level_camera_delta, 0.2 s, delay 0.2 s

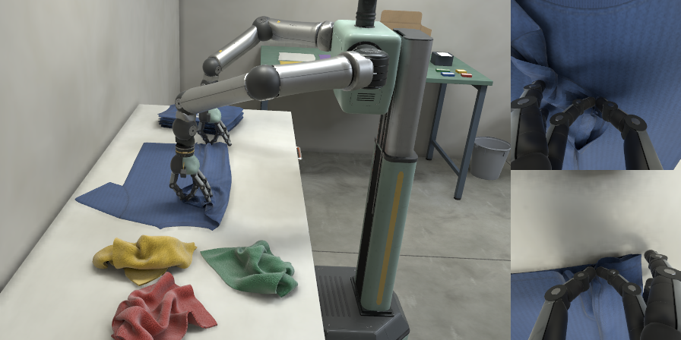R -154 797 2050, 1 100 0, 100 -1 -3, 0, tips 0 -9 146, 23 78 145, 0 7 148, -23 85 142. L -193 791 1532, -1 100 -1, -100 -1 1, 0, tips 0 8 146, 23 -80 144, 0 -8 148, -23 -81 144. Base. Camera 1625, 2 41 91, 100 -5 0

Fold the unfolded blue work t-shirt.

R502495500t500530482i500500500m500457469r500503498 L503493500t500471481i500503500m500542469r500502501 B500500500
